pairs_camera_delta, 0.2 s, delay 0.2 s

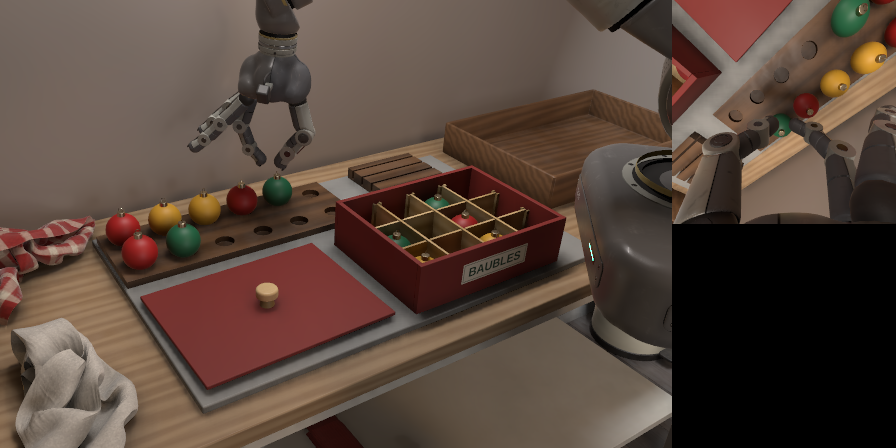R -109 -115 1188, -10 86 50, -98 -18 10, 13, tips 0 -19 176, 30 120 161, 0 17 178, -30 125 157. Base. Camera 628, 3 -87 -49

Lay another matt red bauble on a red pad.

position x=-52 y=+7 z=+17 rotation rx=-0.1 ry=+1.6 rz=+1.6 grip=+1 thumb thumb_x=+0 thumb_y=+0 thumb_z=+0 index index_x=+0 index_y=+3 index_z=-3 middle middle_x=+0 middle_y=-1 middle_z=+0 ring ring_x=+0 ring_y=+0 ring_z=+1 | base forward=+0 left=+0 turn_left=+0.0
